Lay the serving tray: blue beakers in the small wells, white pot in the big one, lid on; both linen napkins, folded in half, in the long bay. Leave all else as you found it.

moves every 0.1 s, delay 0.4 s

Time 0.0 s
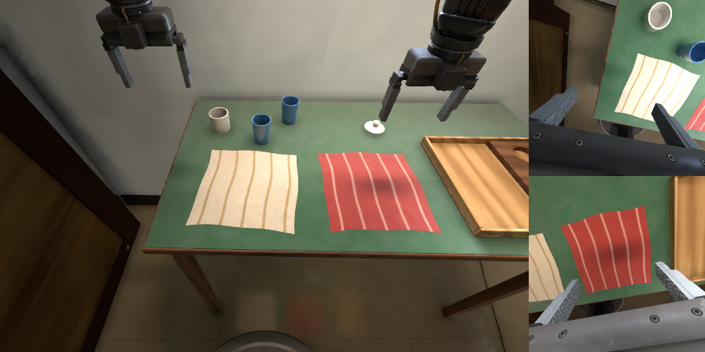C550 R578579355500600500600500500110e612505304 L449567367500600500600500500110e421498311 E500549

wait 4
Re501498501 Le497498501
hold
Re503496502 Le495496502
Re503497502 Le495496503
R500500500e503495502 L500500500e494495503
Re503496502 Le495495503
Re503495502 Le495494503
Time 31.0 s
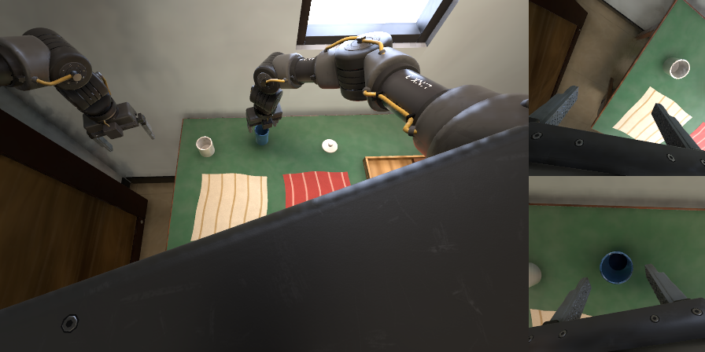C566 R500691383494598520596500529081e551589346 L406656345500600500594500534110e388552297 E480566

R499518503
R499509503
R500504501
hold
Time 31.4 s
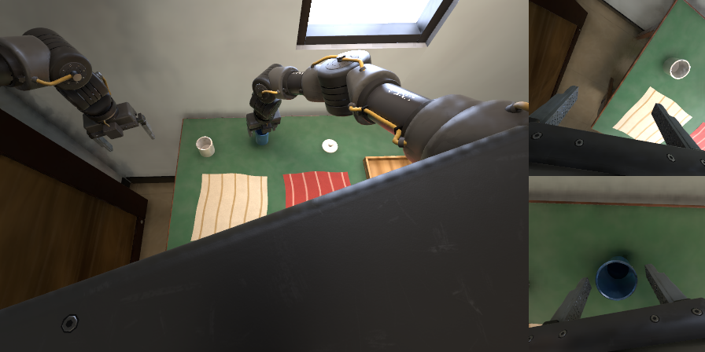C566 R500702385494598520596500529081e543595341 L406656345500600500594500534110e388552297 E480566

R501500500500500500460
R500499500500500500460
R500499500500500500460
R500500500500500500460
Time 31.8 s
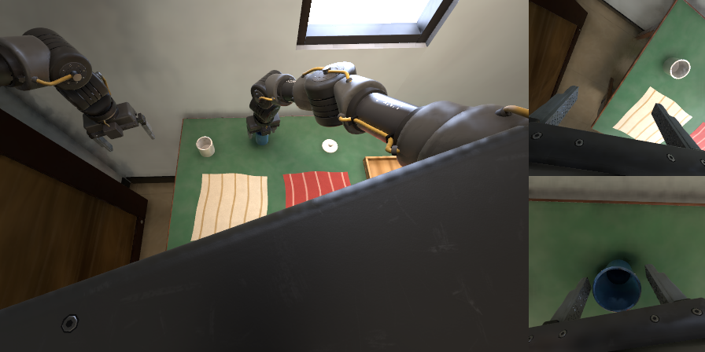C566 R500706386494598520596500529081e538599338 L406656345500600500594500534110e388552297 E480566

R500500500500500500460
R500500500500500500490
R500498500500500500490
R500490500500500500490
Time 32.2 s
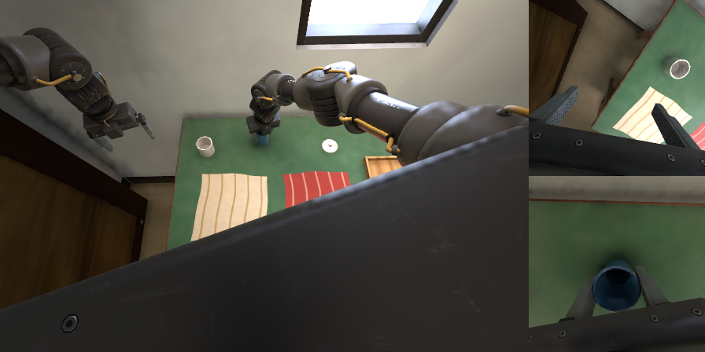C566 R500706386494598520596500529054e538599338 L406656345500600500594500534110e388552297 E480566

R500477500
R500461500e527473522
R502450499
R510449495
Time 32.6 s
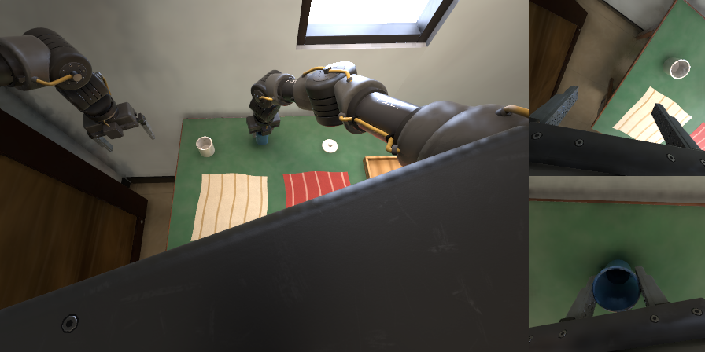C566 R500705386494598520596500529054e538599338 L406656345500600500594500534110e388552297 E480566

R521454490500501500500
R536471482499502500500
R547487476499503500500e555490503
R553497473499503500500
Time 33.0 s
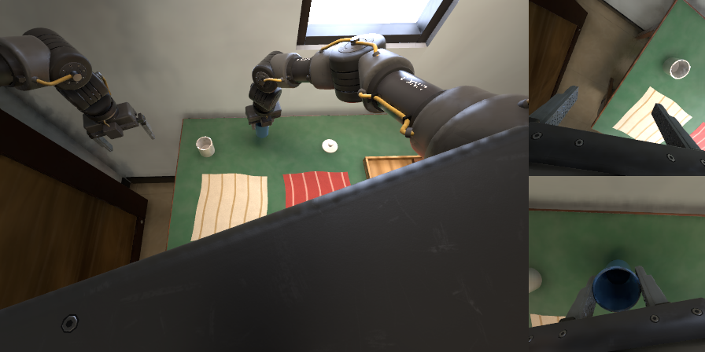C566 R500689386494598520596500529054e548590345 L406656345500600500594500534110e388552297 E480566

R553500473500502500500
R553501473500502500500
R553500473499503500500
R552500473499503500500e550493484
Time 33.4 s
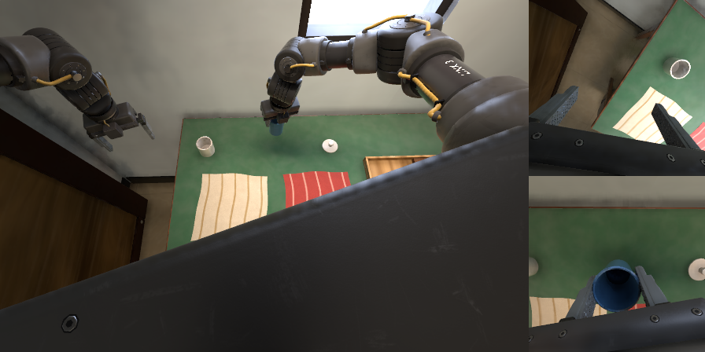C566 R515678378494598521597500526054e568582350 L406656345500600500594500534110e388551297 E480566

R553500473500503500500
R552501473500502500500
R554501474500502499500
R553500475499502500500
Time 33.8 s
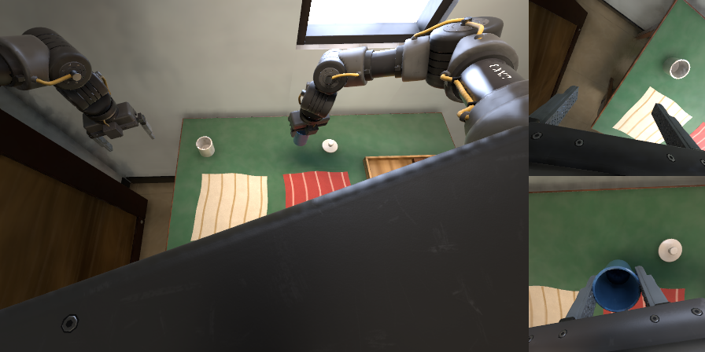C566 R537678367495598520597500523054e591581345 L406656345500600500594500534110e388551297 E480566

R554499476500503500500
R554499478500503500500
R554500480500502500500
R555500482500502500500
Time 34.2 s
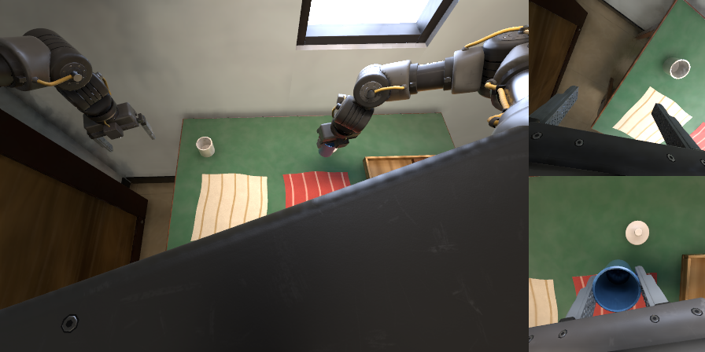C566 R558679357496598521598500519054e611578336 L406656345500600500594500534110e388552297 E480566

R556500482500502500500
R556499480500503500500
R554499477500503500500
R552499473500503500500
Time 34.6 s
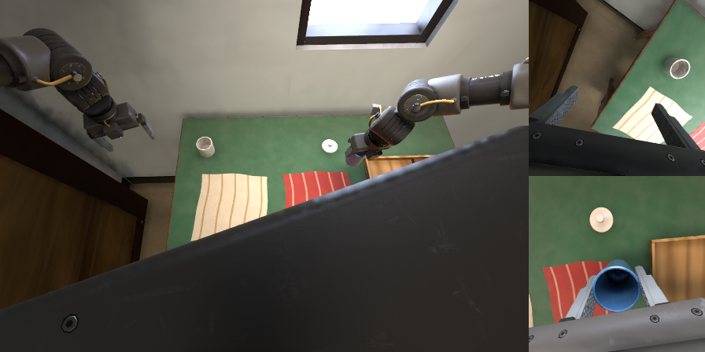C566 R580679348497598521599500516054e629573323 L406656345500600500594500534110e388552297 E480566

R550500470500502500500
R549500468500502500500
R548500466500503500500
R547499465
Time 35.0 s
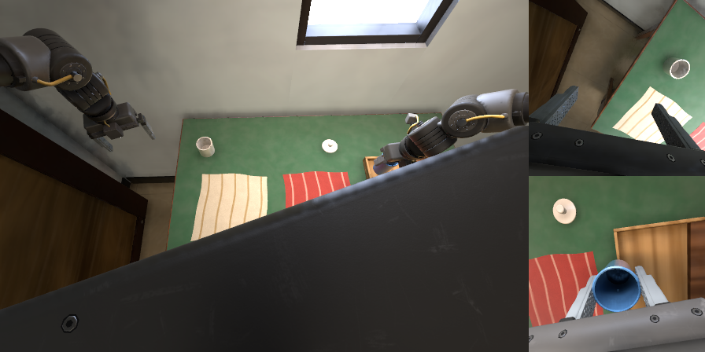C566 R603679339498598521599500512054e642565309 L406656345500600500594500534110e388552297 E480566

R548499466500502500500
R549499469500503500500
R549500470500503500500e506489484 Le501500500
R550500471500502500500
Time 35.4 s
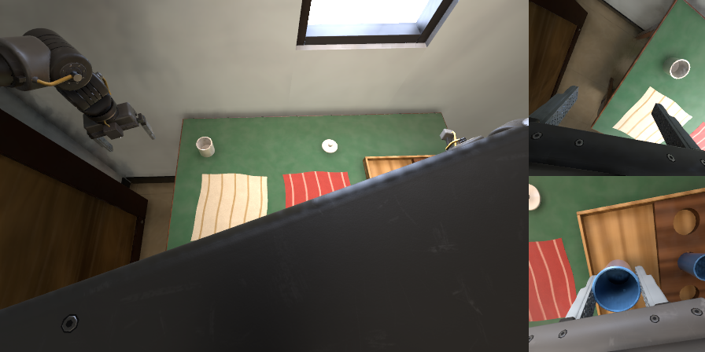C566 R622679326498598521600500509054e649556297 L406656345500600500594500534110e388552297 E480566

R551500473500502500500
R551503473500503499500
R548508476
R534521483500502500500
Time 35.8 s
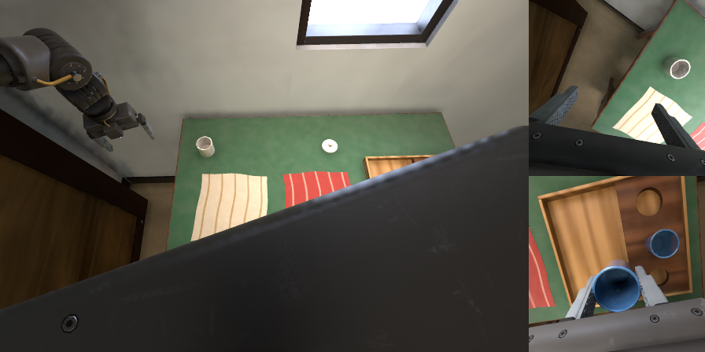C566 R643679313499598521600500505054e652549290 L406656345500600500594500534110e388551297 E480566

R519532491500501500500
R506533497e491538513
R501525499e494528505
R500513498e497514501
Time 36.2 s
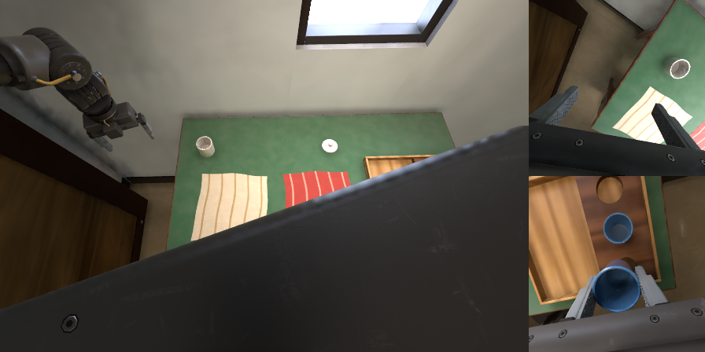C566 R663681303500598521600500502054e652550289 L406656345500600500594500534110e388551297 E480566

R499504500e499506500
hold
hold
hold
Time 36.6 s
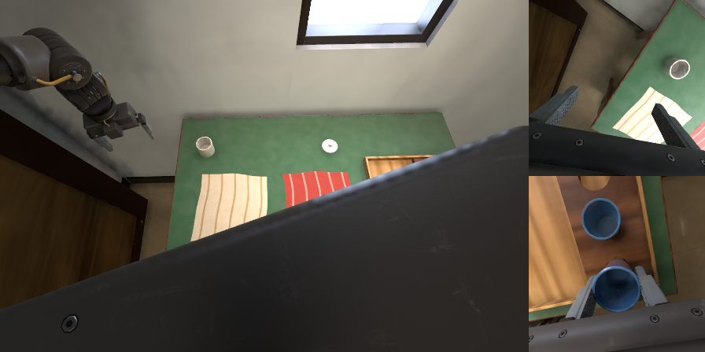C566 R666693301500598521600500502054e649564294 L406656345500600500594500534110e388551297 E480566

R499507500
R498513500
R498515500
R499512500
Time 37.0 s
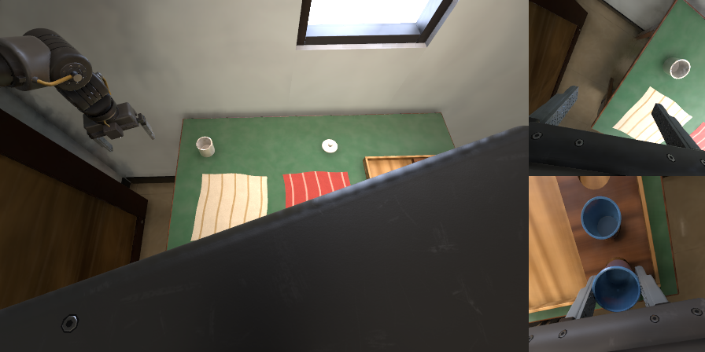C566 R666694302500598521600500501054e649566294 L406656345500600500594500534110e388552297 E480566

R499511500
R500510500
R499510500
R500509500
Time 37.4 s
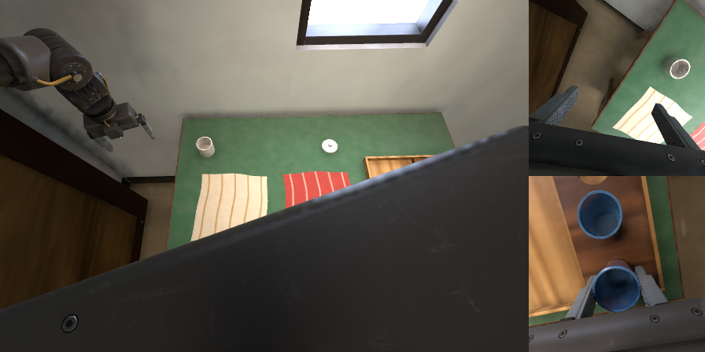C566 R665698302500598521600500502054e648570295 L406656345500600500594500534110e388552297 E480566

R500506500
R500502500
hold
hold
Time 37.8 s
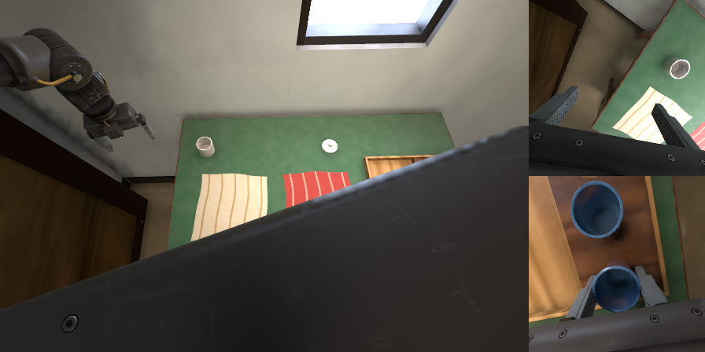C566 R665703302500598521600500502054e646575295 L406656345500600500594500534110e388552297 E480566

R500501500500500501517
hold
R500501500500500500500
hold
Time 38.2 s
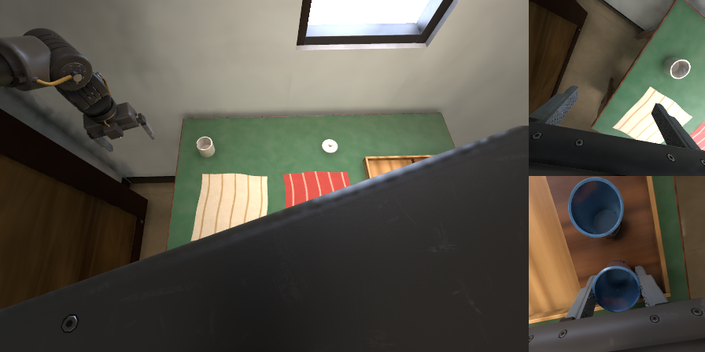C566 R665704302500598521600500502054e646577295 L406656345500600500594500534110e388552297 E480566

R500498500
R500485497
R498471495500500500503
R491465497501500499500
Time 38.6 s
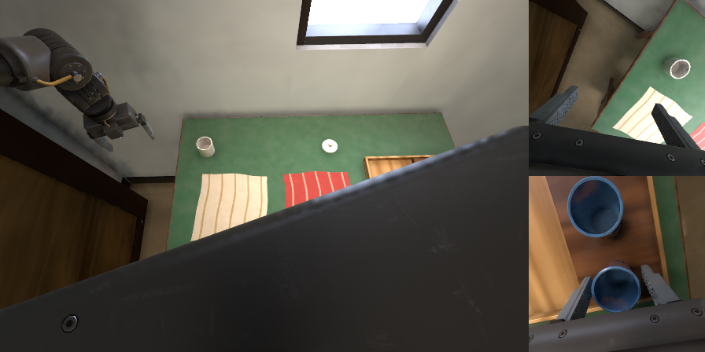C566 R665704302500598521600500502071e645577295 L406656345500600500594500534110e388552297 E480566

R480468503502499499505
R466480513504499499500
R456492522505499498505
R450500527506498498500
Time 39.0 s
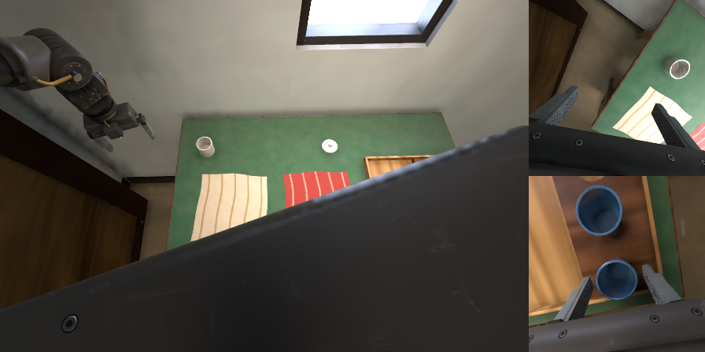C566 R665697300500598521600499501074e647571294 L406656345500600500594500534110e388552297 E480566

R450500529506498498503
R451500529506498498500
R452500530506498499500
R452500532506498500500
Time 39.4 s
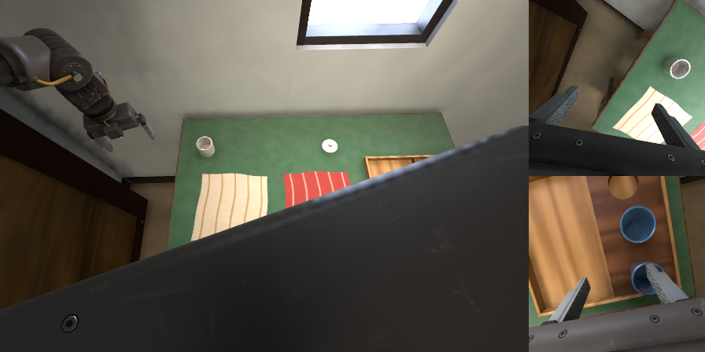C566 R650690307503596527600497503084e650560294 L406656345500600500594500534110e388552297 E480566

R454500533505498501500
R454500535505498501500
R455500535505498501500e488517517
R454500533505497502500e486517519
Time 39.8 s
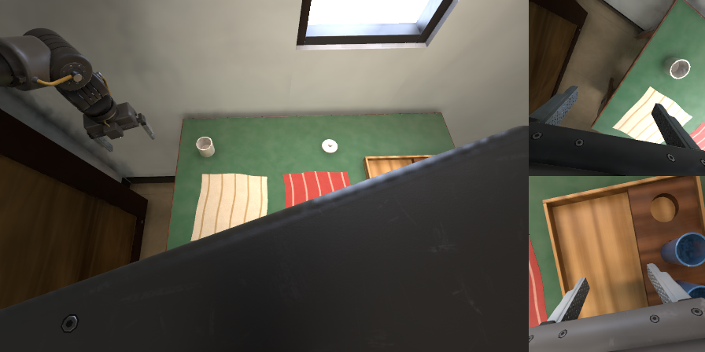C566 R630690319504593535600494505087e648563297 L406656345500600500594500534110e388552297 E480566

R452500531504497502500
R450500526503497502500
R448500523503497503500
R446500518503497503500
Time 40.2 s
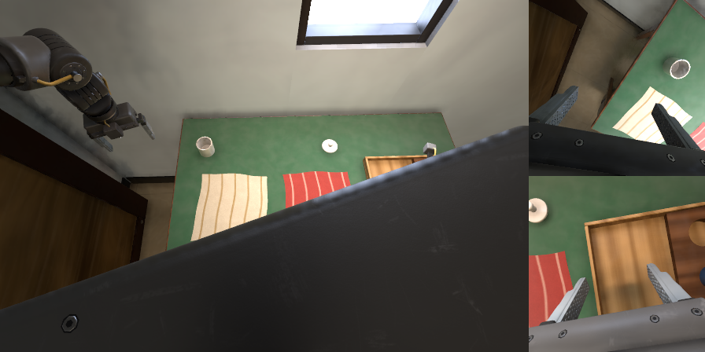C566 R611690333501591542600495508087e645569302 L406656345500600500594500534110e388551297 E480566

R445500515502497503500
R444499513501496503500
R444499513501496503500e474518522
R445500513500496503500
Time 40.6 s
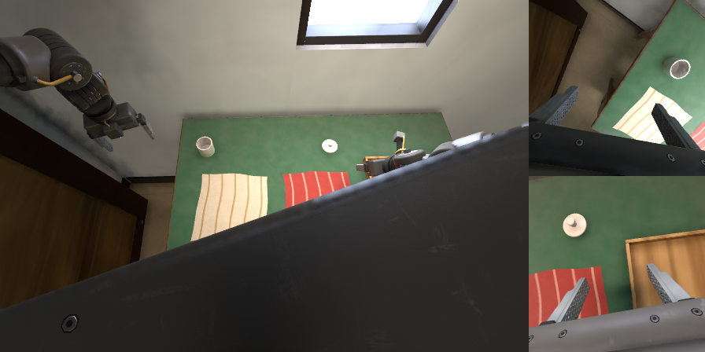C566 R591690344496589546599498512087e638577309 L406656345500600500594500534110e388552297 E480566

R445500514499497502500
R446500515499497501500
R445499516499497501500
R445499517498497501500e458514524
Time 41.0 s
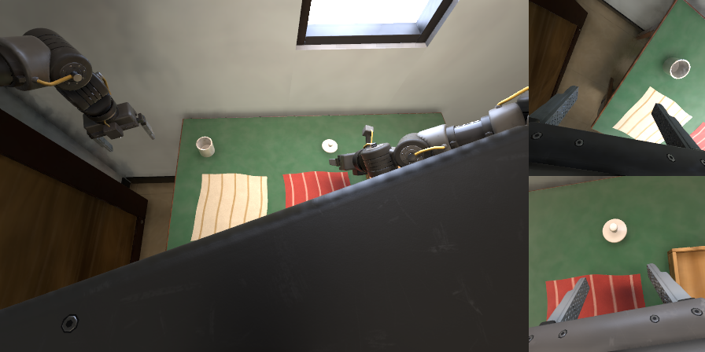C566 R568690349490587547599502517087e629585317 L406656345500600500594500534110e388551297 E480566

R445499518497498500500e454512525
R446500519497498499500e451511523
R447500519497498499500e450511519
R448499520498498499500e448509517
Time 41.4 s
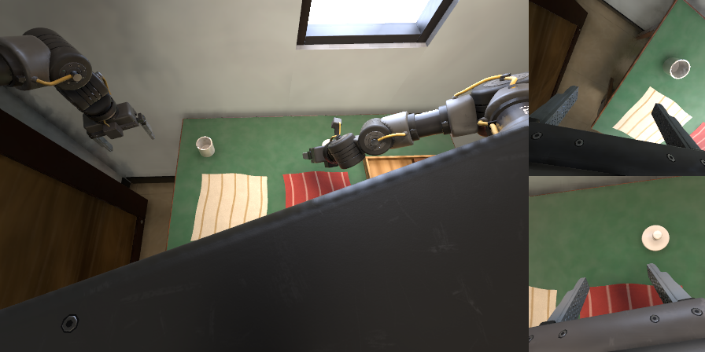C566 R546690356486588546598504521087e615592326 L406656345500600500594500534110e388551297 E480566

R448499521498498498500
R449500522497499497500
R450499522497499497500
R453499520498499497500
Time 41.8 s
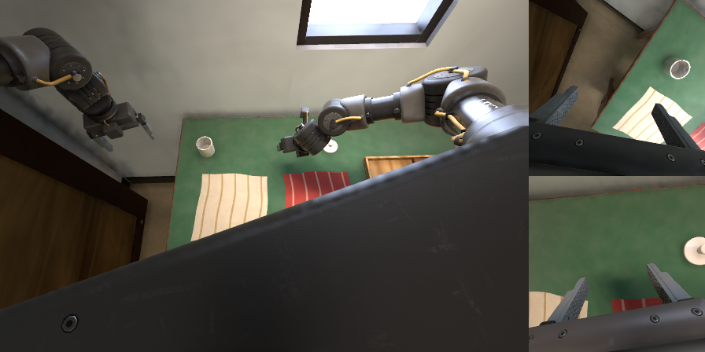C566 R524690363486590542597504524087e596597335 L406656345500600500594500534110e388551297 E480566

R459499518498499498500e449497505
R468499514
R477499511499499499500
R487500505
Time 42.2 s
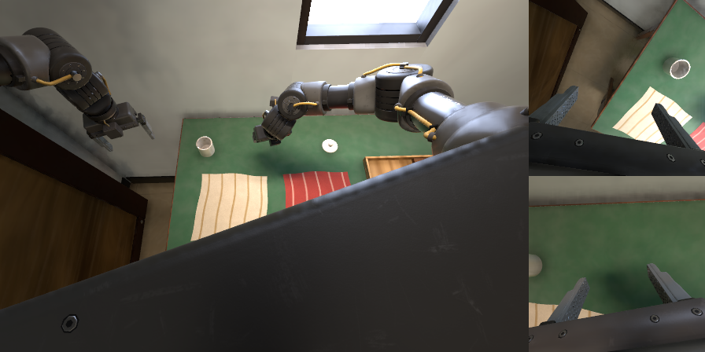C566 R503690373488592538597502526087e573600340 L406656345500600500594500534110e388551297 E480566

hold
hold
hold
B500500505
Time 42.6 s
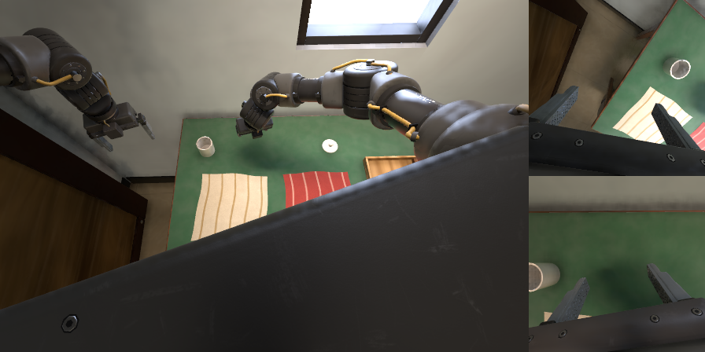C566 R491690378489593536596500527087e556599341 L406656345500600500594500534110e388551297 E480566

B500500518
R499499500 L499500499 B500500536
R497499500 L497500498 B500500551
R496499499 B500500560
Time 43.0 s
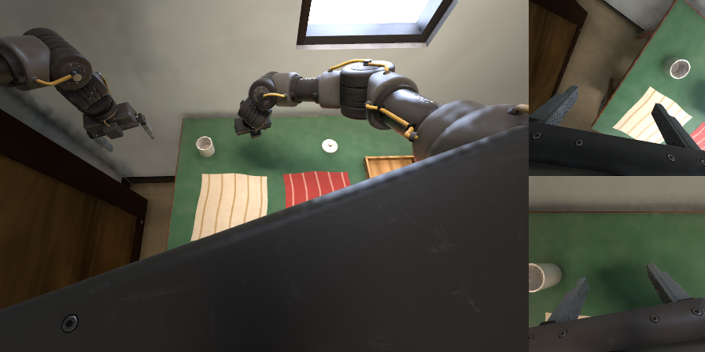C566 R490690378489593536596500527087e554599341 L406656345500600500594500534110e388551297 E480566

B500500563
B500500559
B500500547
B500500531
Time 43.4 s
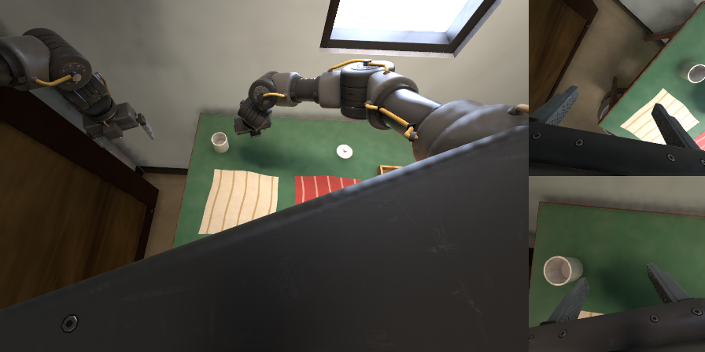C566 R490690378489593536596501528087e557599340 L406656345500600500594500534110e389551299 E480566

hold
R503500501 L503500502
hold
hold
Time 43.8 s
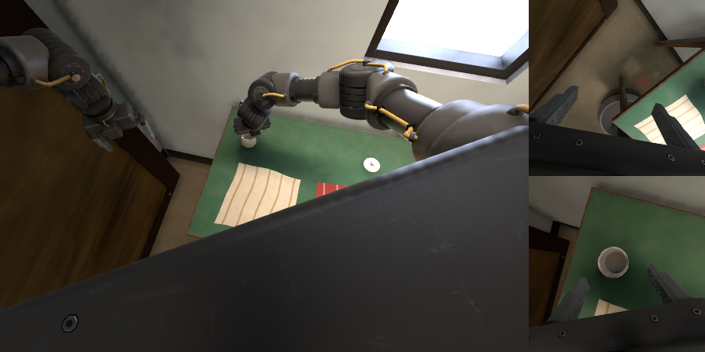C566 R490689378490593536596500527087e556599341 L406656345500600500594500534110e389551298 E480566

hold
hold
R500514505
R500529511
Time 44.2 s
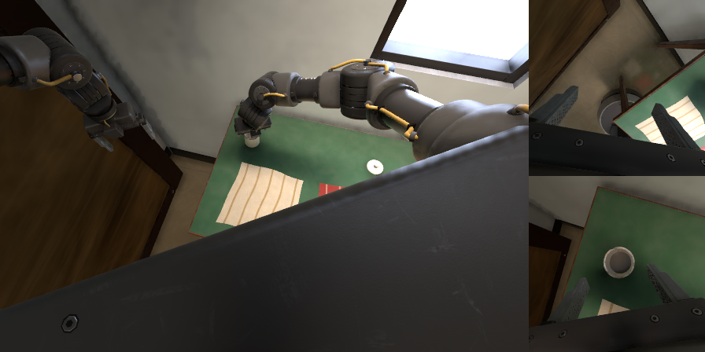C566 R490690378489593536596500527087e554599341 L406656345500600500594500534110e388552297 E480566

R500537513
R497535513
R497531511
R497524508
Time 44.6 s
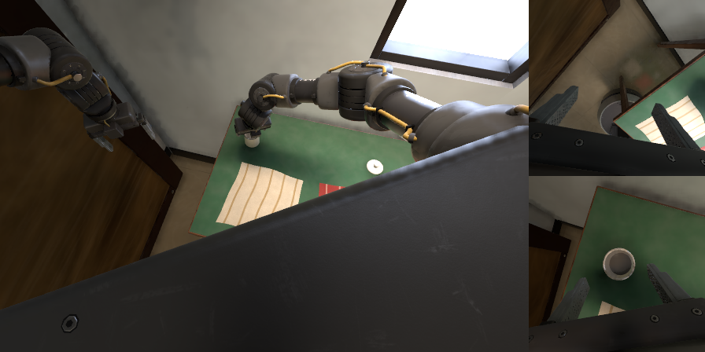C566 R490693380490593536596500527087e554599341 L406656345500600500594500534110e389552297 E480566

R498513505
hold
hold
R501500500500500500460
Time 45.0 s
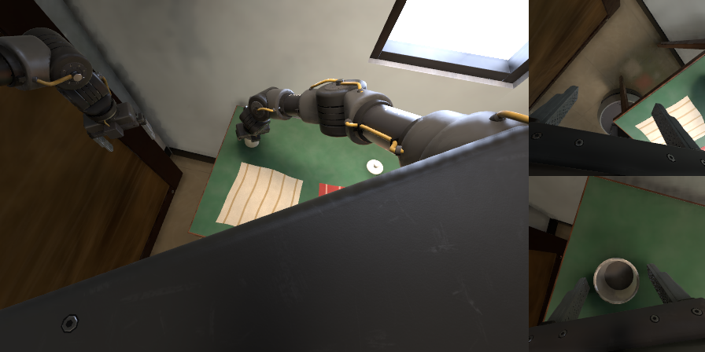C566 R490707385490593536596500527087e543605335 L406656345500600500594500534110e388552297 E480566

R501500500500500500460
R500500500500500500460
R500500500500500500460
R500500500500500500460
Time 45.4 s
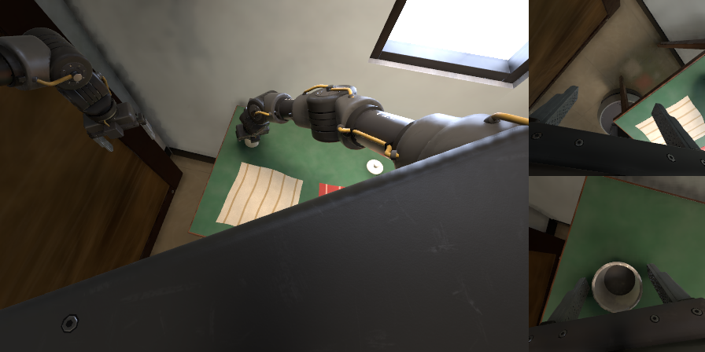C566 R489709386489593536596500528087e538607332 L406656345500600500594500534110e388552297 E480566

R500500500500500500490
R500498499500500500490
R500489499500500500490
R502478499500501500500e520488515
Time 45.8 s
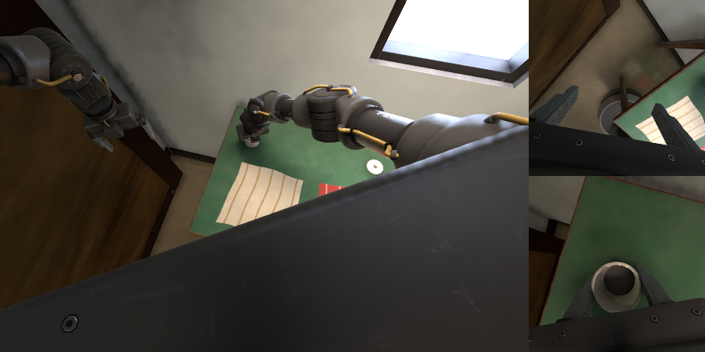C566 R489709386489593536596500528059e538607332 L406656345500600500594500534110e388552297 E480566

R513469496500504500500e535485519
R526467490500508500500e547488517
R541477484500512500500e553495509
R550489479500515500500e552502501
R554499477500517500500e549506494
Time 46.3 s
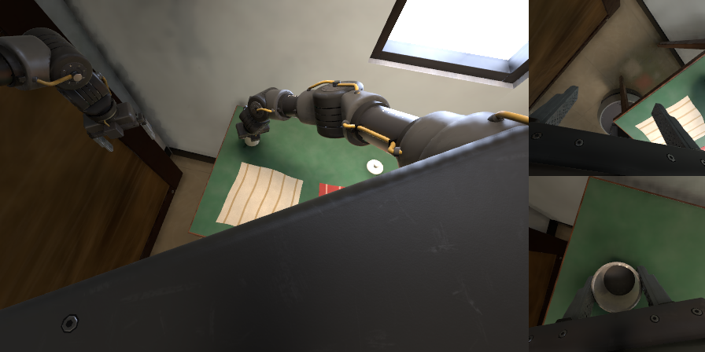C566 R489705385490593536596500527059e543604335 L406656345500600500594500534110e389552297 E480566

R554500477500517500500e546507491
R554500477499517500500e544506489
R554500477499516500500e543504488
R554501477500515500500e542502487
